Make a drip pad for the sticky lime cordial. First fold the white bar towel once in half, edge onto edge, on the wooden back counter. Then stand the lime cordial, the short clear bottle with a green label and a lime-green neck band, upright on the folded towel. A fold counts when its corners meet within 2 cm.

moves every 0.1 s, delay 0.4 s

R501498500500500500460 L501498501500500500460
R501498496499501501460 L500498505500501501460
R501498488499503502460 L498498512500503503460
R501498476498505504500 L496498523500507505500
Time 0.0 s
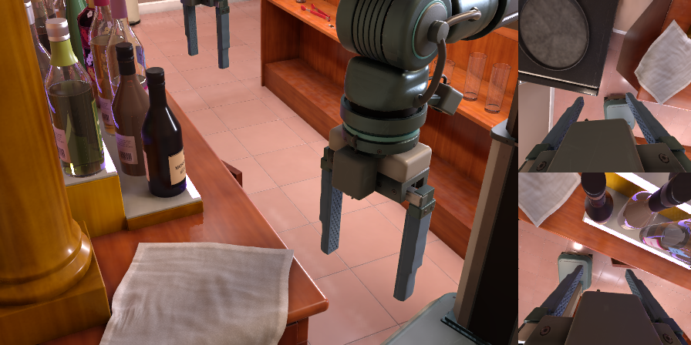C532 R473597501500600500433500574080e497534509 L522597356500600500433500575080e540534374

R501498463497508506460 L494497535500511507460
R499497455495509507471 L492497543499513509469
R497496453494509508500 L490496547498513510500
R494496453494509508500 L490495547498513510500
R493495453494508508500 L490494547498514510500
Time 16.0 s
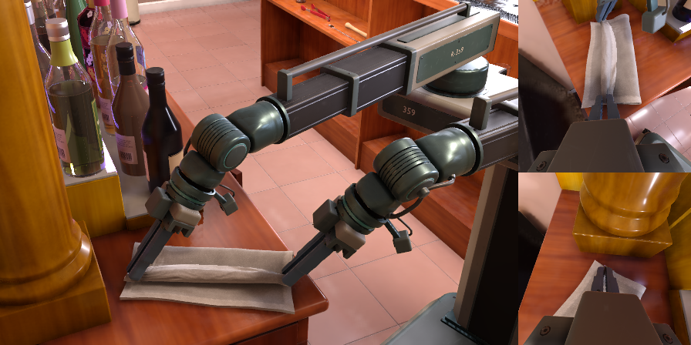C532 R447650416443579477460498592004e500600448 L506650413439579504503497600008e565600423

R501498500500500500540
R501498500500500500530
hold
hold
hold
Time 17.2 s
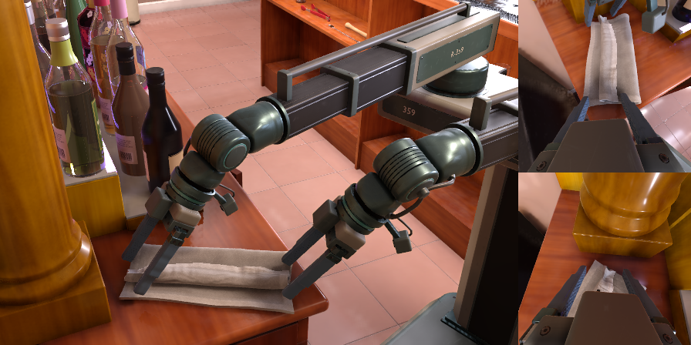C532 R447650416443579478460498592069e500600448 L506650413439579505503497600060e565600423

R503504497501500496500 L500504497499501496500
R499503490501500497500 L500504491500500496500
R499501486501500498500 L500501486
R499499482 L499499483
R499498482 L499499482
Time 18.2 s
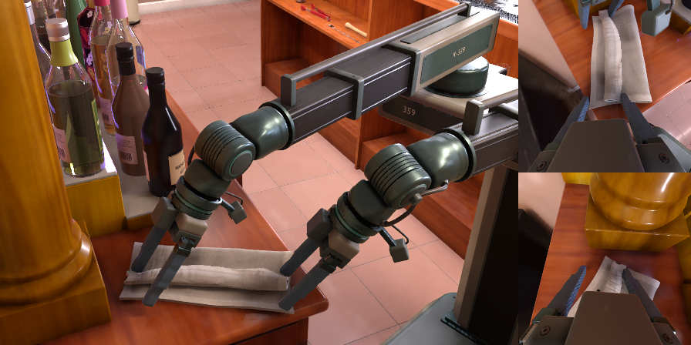C532 R451652411447582479463500593069e502600442 L504652408443582504507500600060e561600419

R500498486 L499498487
R500498493 L500498493
hold
hold
hold
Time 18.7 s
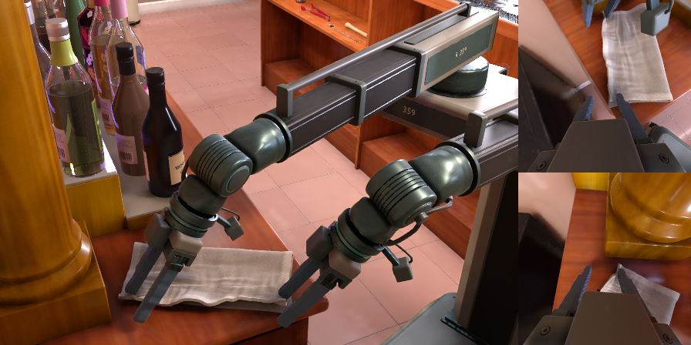C532 R450652401447582479463500593044e500600433 L504652398443582504506499600044e560600410

hold
hold
R501496504499500501460 L498496504500500502460
R502495509499500502460 L495494508500500503460
R504494514499500503460 L491494512500500503460
R505495516 L489495514500500502500
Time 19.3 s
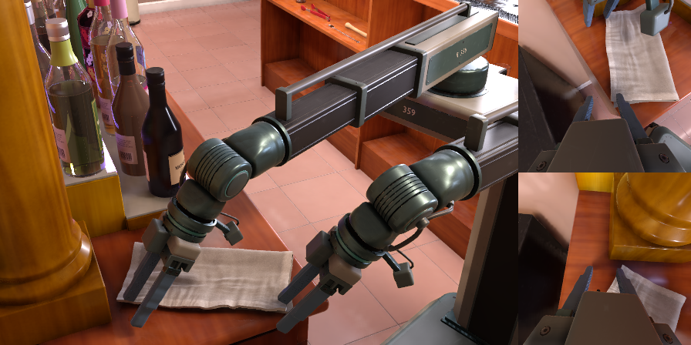C532 R450652399447582479463500593044e500600431 L504652396443582504507499600044e559600409

R505497516500500501468 L488498515
R504500516500500499500 L489501514500500498463
R504504512501500496500 L491504511500500496500
R503506509502500494500 L494506508499500494500
R501506504502500494500 L498506504499500494500
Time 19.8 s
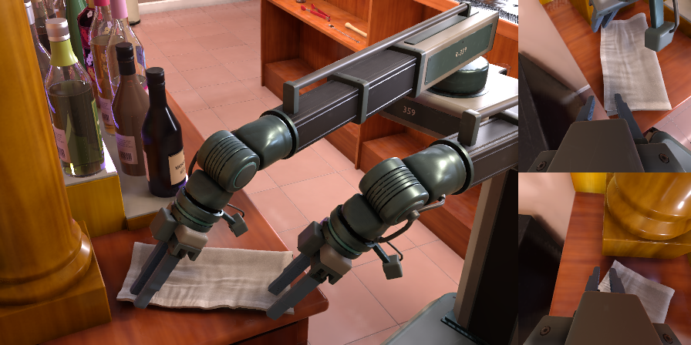C532 R451651405444580478463500593010e503600436 L499651401440580504507500600030e558600412

R501504502502501496500 L500504502500500495500
hold
R501499500501500499500 L501500500500500499500
hold
hold
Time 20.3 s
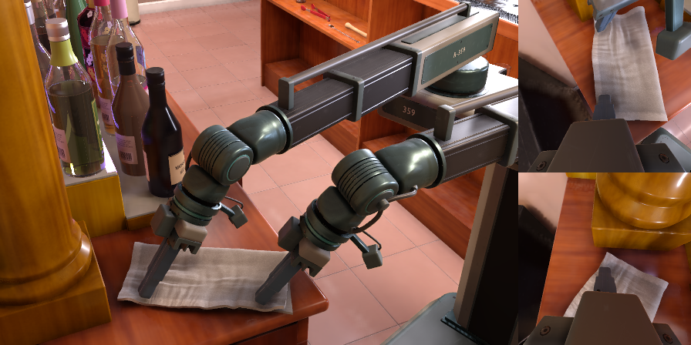C532 R452654409451585480463501593000e501600440 L496654405447585503506500600000e551600416

L503499500
L504499500
L507499500
L508499500
L509498499
L509499499
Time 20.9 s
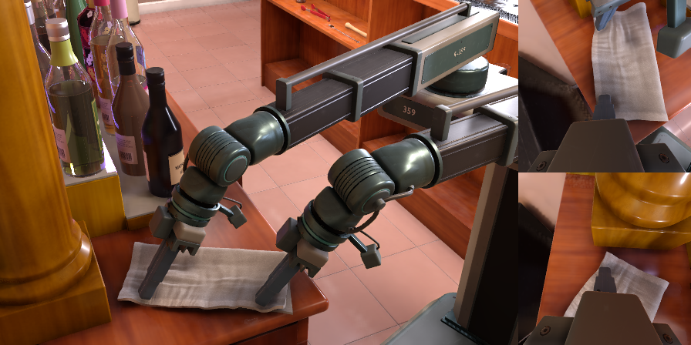C532 R452654409452585481463500593000e500600439 L496654405448586504506500600000e550600416

L508499499
L507499500
hold
hold
hold
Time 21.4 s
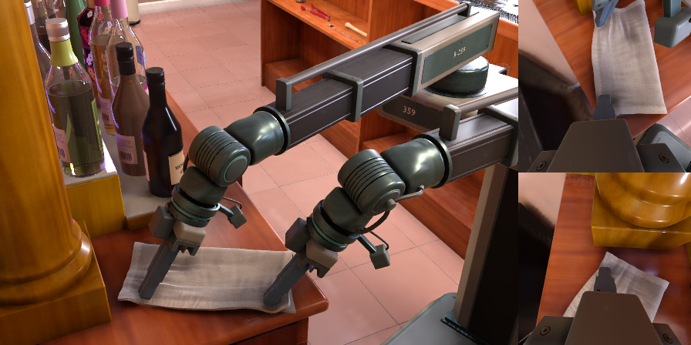C532 R452654409452585481463500593000e500600439 L499654405448585504506500600000e553600416

L502493503500500505500
L502488505500500509500
L502484506501500511500
L501484506501500511500
L501489504
